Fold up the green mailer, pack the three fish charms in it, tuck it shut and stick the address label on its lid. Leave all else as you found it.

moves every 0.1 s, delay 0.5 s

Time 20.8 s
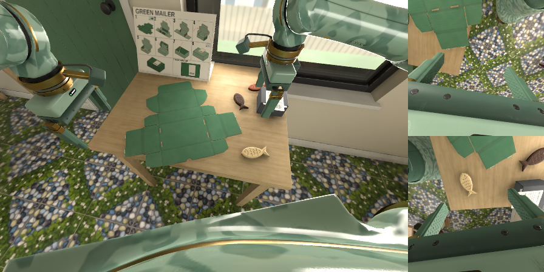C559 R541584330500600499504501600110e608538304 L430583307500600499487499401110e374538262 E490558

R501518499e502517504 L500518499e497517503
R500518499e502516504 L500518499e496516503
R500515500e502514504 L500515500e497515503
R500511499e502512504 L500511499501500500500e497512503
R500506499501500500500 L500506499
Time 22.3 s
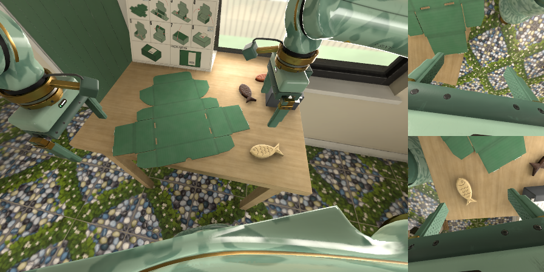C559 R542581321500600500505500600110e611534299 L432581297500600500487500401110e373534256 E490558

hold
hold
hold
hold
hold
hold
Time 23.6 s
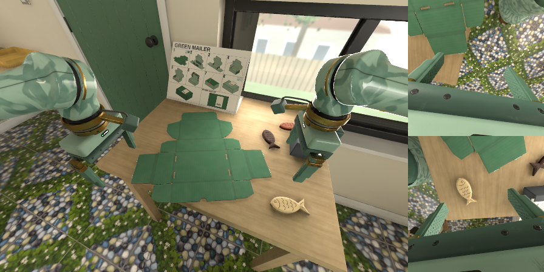C546 R558586309500600500522500598110e621538275 L444585306500600500469500405110e379539276 E500546

R457524490500495501500 L532527523497527497500
R457523490500494501500 L532527524497527497500
R457523489501494500500 L532527523498527497500
R456523490501495500500 L532527523498527497500
R456524490500495501500e458523512 L531527524498527497500
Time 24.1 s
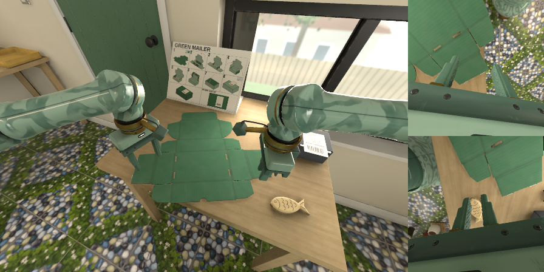C546 R536597304501600500513500599019e607544289 L460598317503600493431497428059e394551289 E500546

R456524489500495501500e458525508 L530526522498526497500
R458523490500495501500 L518516513499516498500
R460521490501495501500 L507504504
R474513493 L500500500501501500500
R490505498500499500500
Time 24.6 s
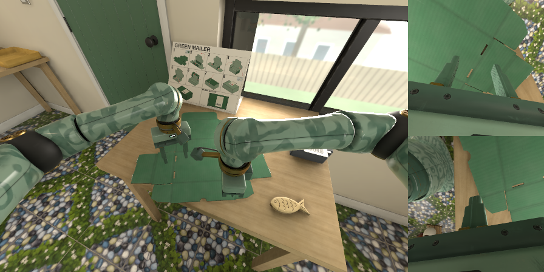C546 R516609299501600500504500600000e586553300 L475611329503599486406498465059e416564297 E500546

hold
hold
hold
hold
hold
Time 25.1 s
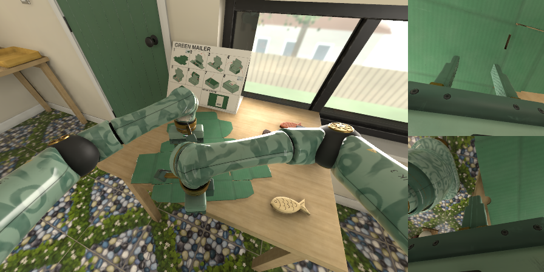C546 R493621293500600500495500600000e566562302 L485619336501598482400500494059e430568299 E500546

R500499499 L500499499
hold
hold
hold
R500512500 L500512499
R500522500501499501500 L500523499501500500500
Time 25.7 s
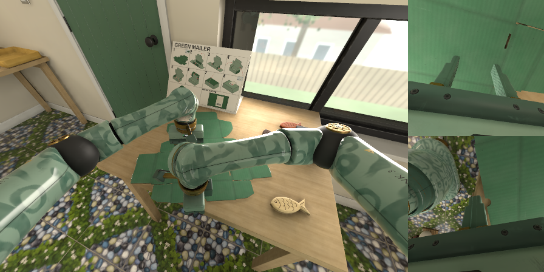C546 R493621293500600500495500600000e565562301 L485619336501598482400500494059e430568299 E500546

R500521500 L500522500
R500513500 L500514500
R500506500
L500507499
hold
hold
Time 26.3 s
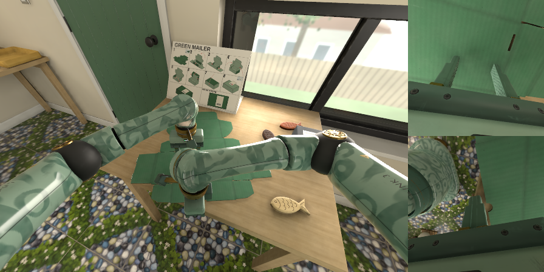C546 R493627293499600500494500600000e565566300 L485625336501598483400500494059e430571297 E500546

R500503503
R500501506
R500501509
R500501509
hold
R500501504
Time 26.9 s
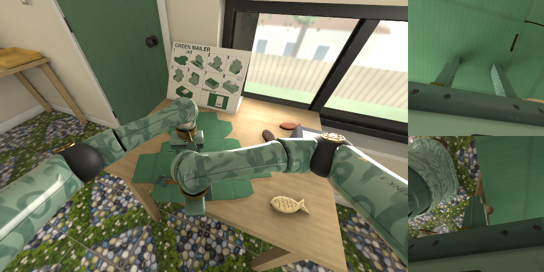C546 R493628294500600501494499600000e565568300 L485626337501599484400500494059e431572298 E500546

hold
hold
R500499503
R500497503
R500494504504500500500
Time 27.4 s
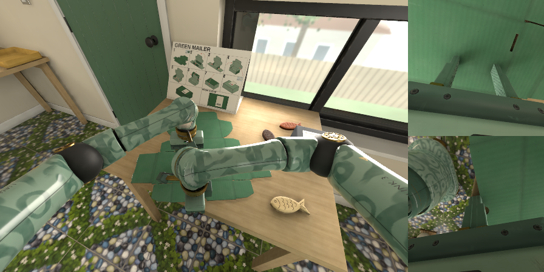C546 R493628296499600500494500600000e566568300 L485626337501599484400500494059e431572298 E500546

R500492505507500500500
R500490506509500501500e500495502
R499488507511500501500e499493502
R499486510514501501500e498490503
R499485512515501501500
R499486513515500501500
R499486515515500501500
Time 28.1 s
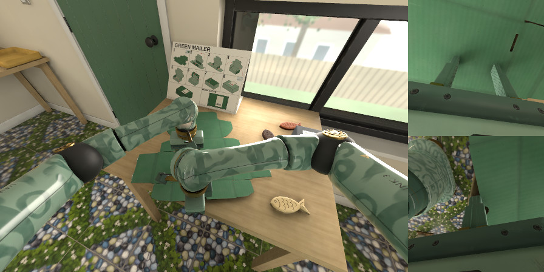C546 R493626296499600505494495600000e565566301 L485626337501599484400500494059e431572298 E500546

R499488517512500500500
R499489519509500500500
R499492521506500500500
R499495523506500500500
R499499525506500500500
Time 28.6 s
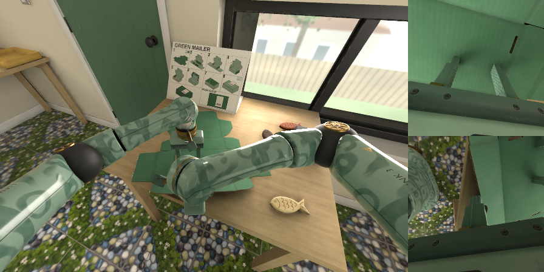C546 R492619300498596528494472596000e564562302 L485626337501599484400500494059e431572298 E500546

R499501524506500500500
R500500520505500501500
R500501519505500501500
R500503518505500500500
R500505518505501500500
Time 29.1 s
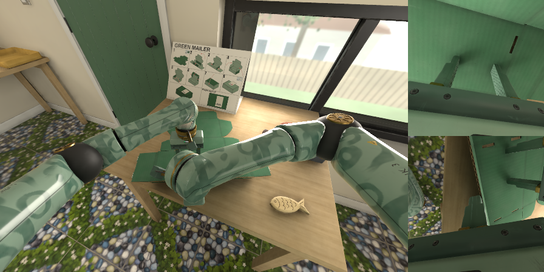C546 R492614307497592539494460592000e564557304 L485626337501599485400500494059e430572298 E500546

R500508517505500500500
R500511516504500500500
R500512515504500500500
R500512513503500500500
R500508508502500500500
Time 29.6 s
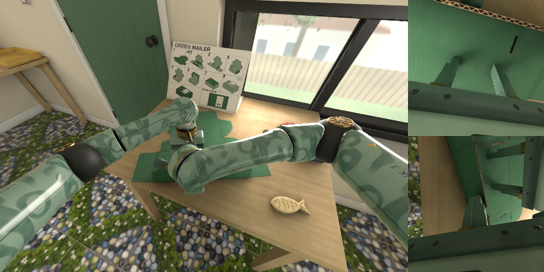C546 R491615318497588548494452587000e565559303 L485626337501599484400500494059e431572297 E500546

R501503501500501500500
R501493483493501500500
R503485462485500499500
R509490449483500499500
R517500450485500499500
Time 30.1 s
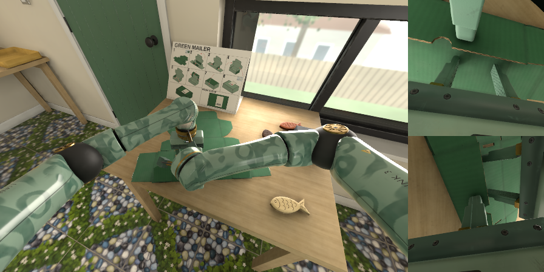C546 R491620325496584554494446584000e565563302 L485626337501599484400500494059e430572297 E500546

R535506468489500499500
R552507488492500499500e553505489
R560508499494500500500e564508481
R560510502e564507475
R556519507502501499500e557512469
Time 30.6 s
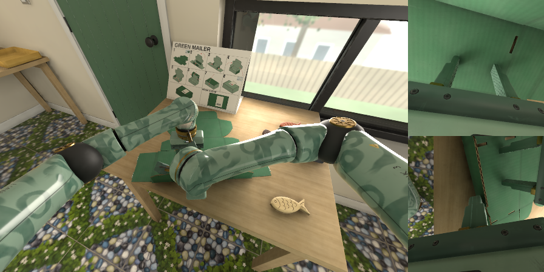C546 R494616309497592539494461592000e566559303 L485626337501599484400500494059e431572297 E500546

R549526509506501499500
R530519506505500499500
R511507502
hold
R500500500500500500500
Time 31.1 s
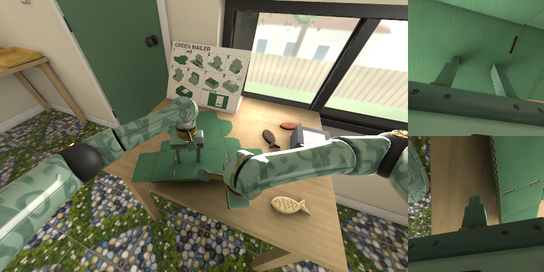C546 R521620304497596529494471595000e592561295 L485626337501599484400500494059e430572297 E500546

hold
hold
hold
hold
R499500501
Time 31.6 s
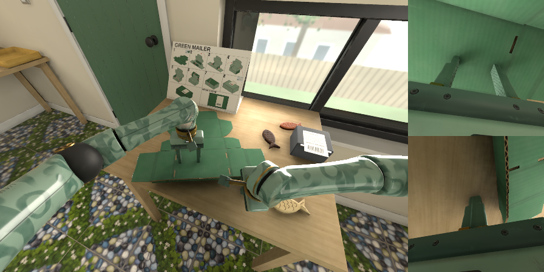C546 R532627306498594534494465594000e605566286 L485626337501599484400500494059e431572297 E500546

R499500502
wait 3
R506498512503500500500
R512495523505500500510
R510495521
R504495515501500501524
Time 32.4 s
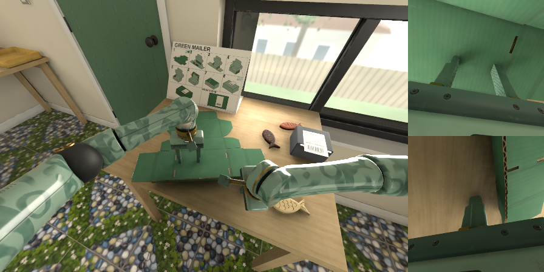C546 R531627307498594535494465594000e605566286 L485626337501599484400500494059e431572297 E500546

R501495511
R498496509500500500514
R495496508
R492496507500500500508
R489497507
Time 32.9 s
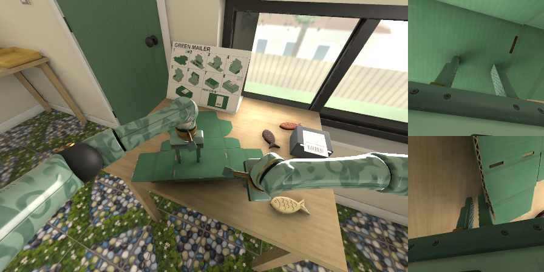C546 R535626314497592538494461592023e607564284 L485626337501599484400500494059e430572297 E500546

R486497507
R483497506
R481497505
R481498504
R481499502501500500492
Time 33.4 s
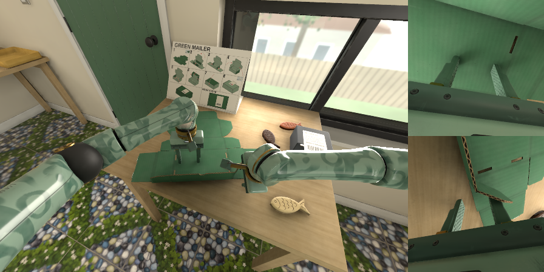C546 R533624318497592538494462592045e606563286 L485626337501599484400500494059e430572297 E500546

R481500499
R481501497500500500487
R482502495
R483501495500500500490
R487503493500500500485
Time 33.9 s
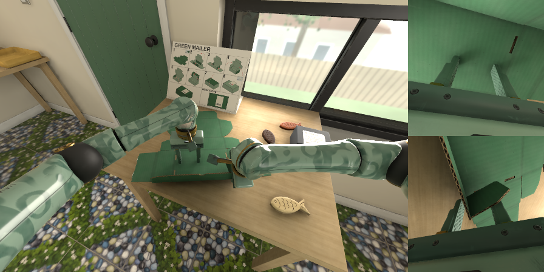C546 R523622321497592539495461592043e598563292 L485626337501599484400500494059e430572297 E500546

R490503494 L500507497
R493502497
R498500498500500500514
R499495500
R500486503
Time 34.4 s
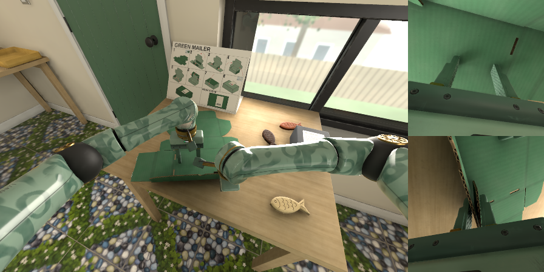C546 R515623318498593538494462592011e589564296 L485626337501599484400500494059e430572297 E500546

R500467501
R502451500500502501500
R511456509496512503500
R522473520490524504476
R529488528487531506500
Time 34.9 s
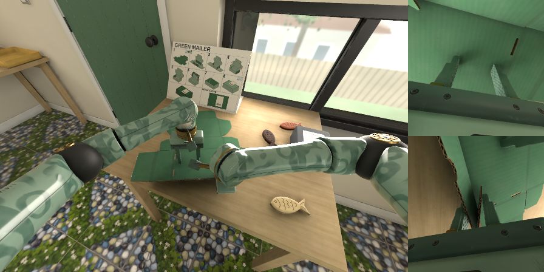C546 R512622317498592538494462592024e586565297 L485626337501599484400500494059e430572297 E500546

R530497531487534507500
R531501531487535506500
R530501531487534506500
R528504532488535506500
R526509533490535506500
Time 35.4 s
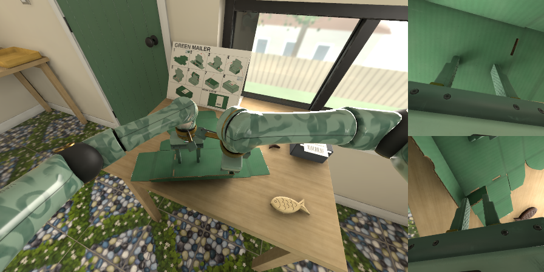C546 R518604323502595530518470594010e589551299 L485626337501599484400500494059e431572297 E500546

R520519536494536504500
R515529539498537501500
R513536540501536500500
R511539537501532500500
R507538524501521499500
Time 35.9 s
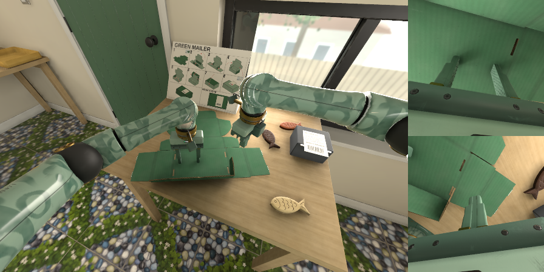C546 R534606340502600504575496566000e594547297 L485626337501599484400500494059e430572297 E500546

R502533510502508499500
R501520502
hold
hold
R494502503
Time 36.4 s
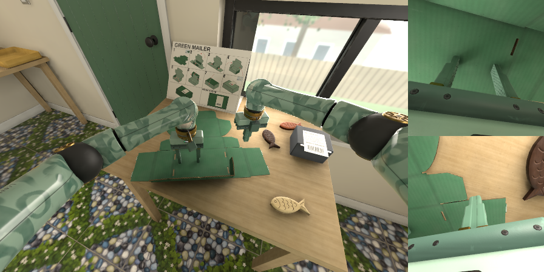C546 R542622360500600499600501509000e583554300 L485626337501599484400500494059e430572297 E500546

R488501505
R487501504
R491501501
hold
hold
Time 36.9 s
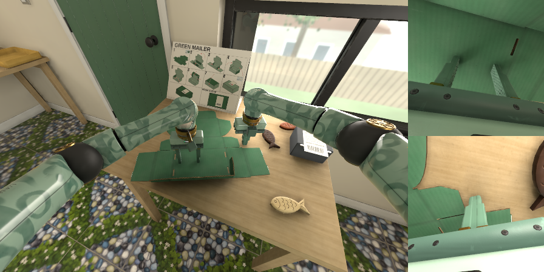C546 R542629361500600500600500505000e580558301 L485626337501599484400500494059e431572297 E500546

R498500500
R497498500
R497495500500499503500
R496493500499499507500
R495491500499500510500
R493490500500500512500
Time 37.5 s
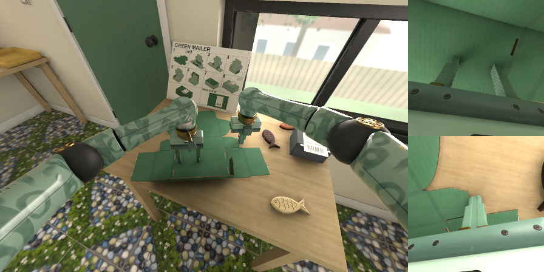C546 R538628362501600501600499506000e575558302 L485626337501599484400500494059e430572297 E500546

R491489499500499515500
R489489499499499516500
R487489499499499516500
R484490499499499516500
R483492498499499512500
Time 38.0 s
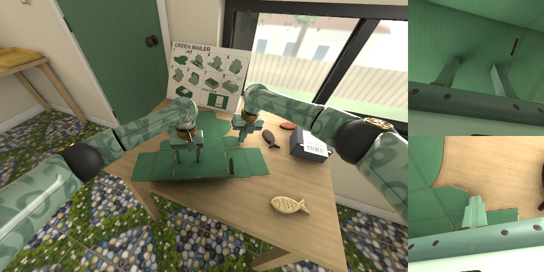C546 R538625362491600500599509506000e578558301 L485626337501599484400500494059e430572297 E500546

R482494498500499506500
R483493499500500504500
R483494499500500503500
R483497500500500503500
R483499500500500503500
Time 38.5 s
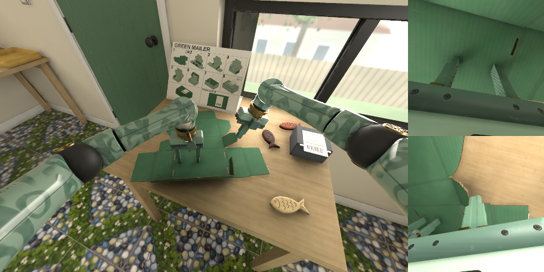C546 R533619362464593498593536506000e584559299 L485626337501599484400500494059e430572297 E500546

R483500499500500503500
R483501499500500503500
R483504499
R484507499
R484509499500500496500
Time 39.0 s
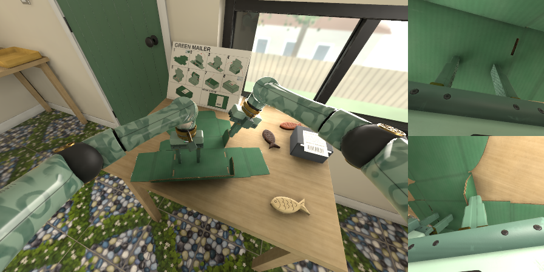C546 R524616361458591498591542506000e582560299 L485626337501599484400500494059e430572297 E500546

R486511500500500491500
R486511500501500488500
R486513500501500488500
R488514500501500488500
R491513500501500489500
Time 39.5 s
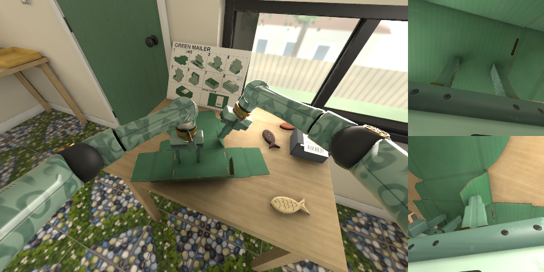C546 R515618361456590498590544506000e578562300 L485626337501599484400500494059e430572297 E500546

R494508500
R499501501501500497500
R505484502504501494500e508486503
R512466503508501489500e517473505
R516459500511501487500
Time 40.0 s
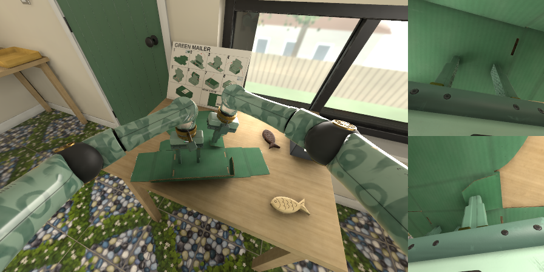C546 R508625360476597499597524507000e565561302 L485626337501599484400500494059e431572297 E500546

R517464495512501488500
R515479484514501493500
R514494472517501497500
R512502465517500499500
R511503463517499500540
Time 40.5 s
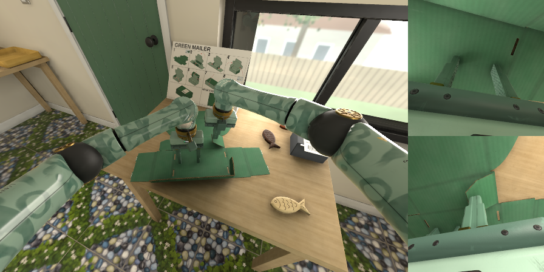C546 R511617361491599508599509507000e564555304 L485626337501599484400500494059e431572297 E500546

R511503464517500500540
R511503466516500500540
R506502479510500500540
R502501492503500500540
R500501500500500500519
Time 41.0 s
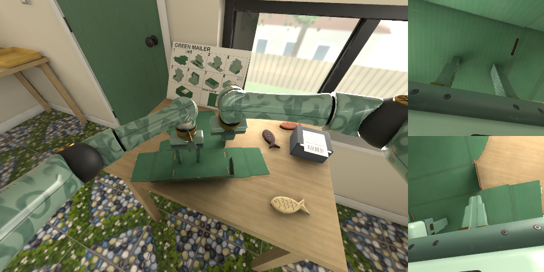C546 R518610349500593537600498506000e583546302 L485626337501599484400500494059e430572297 E500546

hold
hold
R501514497
R501528493
R501533491500499500500
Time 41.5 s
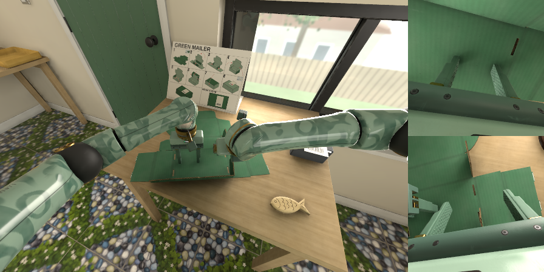C546 R522610337499584554600497506100e592548298 L485626337501599484400500494059e430572297 E500546

R501530493
R501521501
R499511510
R498505519e494498503
R499504524
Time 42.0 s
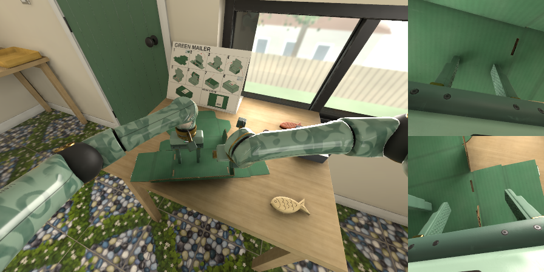C546 R522618335499584554600497506100e592551297 L485626337501599484400500494059e430572297 E500546

R499503517
R500502507
R500505503
R500509502 L500503498
R501509501 L500482498
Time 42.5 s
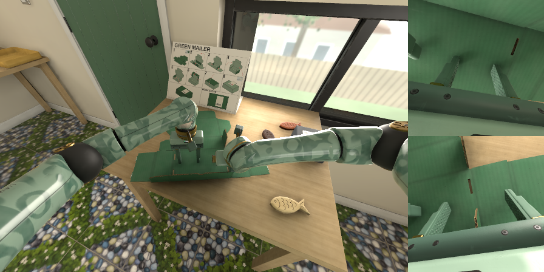C546 R522626340499584554600497507100e591557297 L485626337501599484400500494059e430572298 E500546

L500457498499500500500
L497443497500495500500
L494448493501489500460
L487466486502479501460
L482483480504470502460
